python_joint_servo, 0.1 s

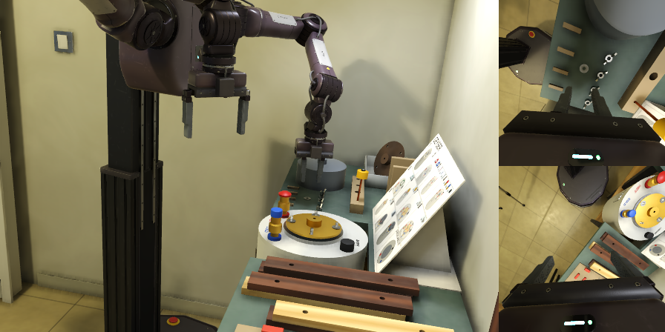R joints 161 66 -146 140 -80 24 -172, 323 -279 1158, 0 -1 -100, 58 82 -1, 110. L joints 86 59 -120 113 -59 -15 80, 367 260 902, 0 0 -100, 87 49 0, 38. Torso joints 853. Base. Camera 833 -1193 1430, -40 86 -31, 90 44 6
right.servo_j([2.813, 1.154, -2.557, 2.438, -1.404, 0.413, -3.007])
right.gripper.move(0.110)
left.servo_j([1.494, 1.034, -2.094, 1.978, -1.032, -0.259, 1.394])
left.gripper.move(0.038)
torso.move(0.853)
base.move(0.000, 0.000, 0.000)

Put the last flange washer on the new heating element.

right.servo_j([2.810, 1.152, -2.558, 2.434, -1.402, 0.411, -3.010])
left.servo_j([1.465, 1.099, -2.135, 1.959, -0.964, -0.278, 1.227])
